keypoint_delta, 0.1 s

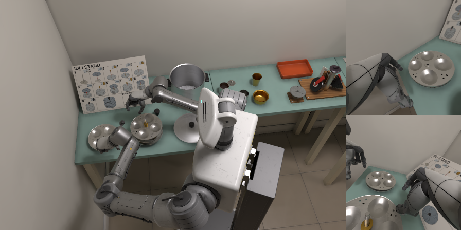R -281 1427 1069, -25 94 -23, -95 -19 25, 30, tips 13 19 134, 16 83 136, 7 46 78, -11 43 71. L -411 1477 866, 1 98 18, 100 -1 1, 61, tips 10 2 134, 16 -104 136, 7 -47 80, -11 -43 71. Base. Camera 1564, -4 81 59, 100 5 0

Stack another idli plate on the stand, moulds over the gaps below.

R445495516529505504498503502t498489500i500511500m500501501r500500501 L471512515486502507496500488t500500500i500500500m500500500r500500500 B500500500
